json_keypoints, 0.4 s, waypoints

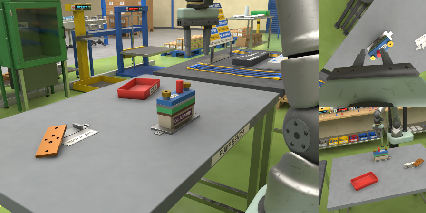R 423 -316 249, -1 0 -100, 64 77 0, 46. Base. Camera 6 487 383, 54 -78 -32, -83 -56 -1
{"arm": {"points": [423.5, -315.8, 369.0, 401.8, -340.9, 249.0, 443.8, -290.2, 248.9]}, "base": [0.0, 0.0, 0.000]}

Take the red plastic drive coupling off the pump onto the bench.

{"arm": {"points": [503.1, -327.4, 319.0, 471.1, -333.6, 198.9, 535.7, -320.8, 199.0]}}
